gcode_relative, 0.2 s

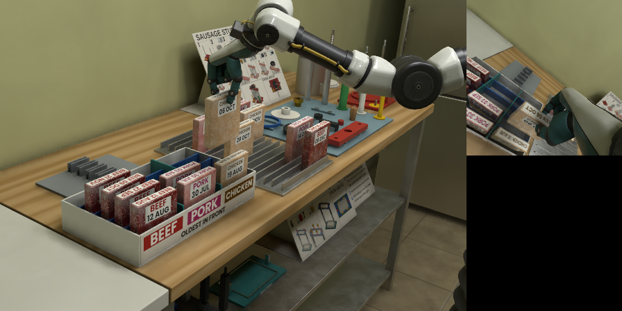R 683 -229 254, -1 1 -100, 87 -50 -2, 8, tips 15 30 124, 15 62 125, 6 45 63, -10 43 56, -22 41 51. Base. Camera 571 1014 638, 6 -92 -39, -99 -9 6

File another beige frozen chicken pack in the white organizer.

G91 G1 X5.8 Y-0.6 Z-3.6 A0.0 B0.4 C0.0 S0.0
M100 (base) 1.5 0.0 0.1
